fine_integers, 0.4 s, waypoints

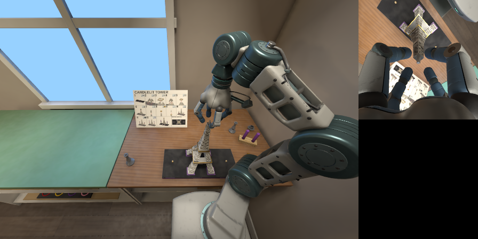R 370 35 405, 2 2 -100, -3 100 2, 41, tips 0 -31 158, 30 0 158, 0 30 158, -30 0 158. Base. Head 0 45. Camera 22 163 754, 71 0 -71, 0 -100 0
37031,3545,40491,-419,31218,268,4133,0,-3052,15782,2975,0,15771,0,2981,15766,-2970,0,15760,0,0,0,8,7879

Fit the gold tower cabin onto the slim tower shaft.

40714,-593,40415,-2442,31200,106,5213,0,-3565,15766,3548,0,15755,0,3555,15760,-3521,0,15778,7,2,2,11,7885
